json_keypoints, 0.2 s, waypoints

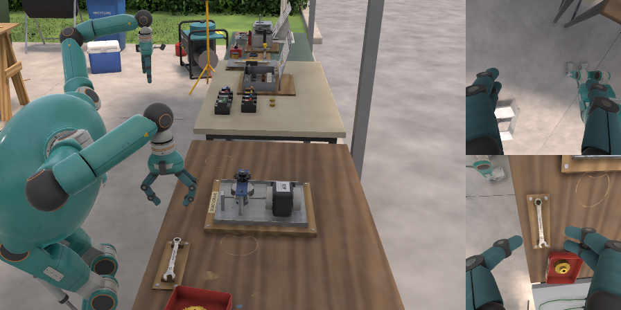R 333 -462 174, 8 -2 -100, 95 -29 8, 60, tips 0 -39 138, 12 38 139, -12 38 139. L 349 499 237, 0 0 -100, 0 -100 0, 126, tips 0 75 145, 12 -74 147, -12 -74 147. Base. Camera 240 -1543 829, 21 88 -44, 97 -23 0
{"right": {"points": [323.7, -459.1, 293.8, 295.4, -450.3, 170.9, 371.3, -473.2, 177.5], "thumb": [0.0, -38.9, 137.8], "index": [11.5, 37.9, 138.8], "middle": [-11.5, 37.5, 138.8]}, "left": {"points": [349.0, 498.5, 357.2, 349.0, 425.5, 237.2, 349.0, 571.6, 237.3], "thumb": [0.0, 75.1, 145.4], "index": [11.5, -74.1, 146.5], "middle": [-11.5, -74.1, 146.5]}, "base": [0.0, 0.0, 0.000]}

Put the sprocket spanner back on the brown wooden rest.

{"done": true}
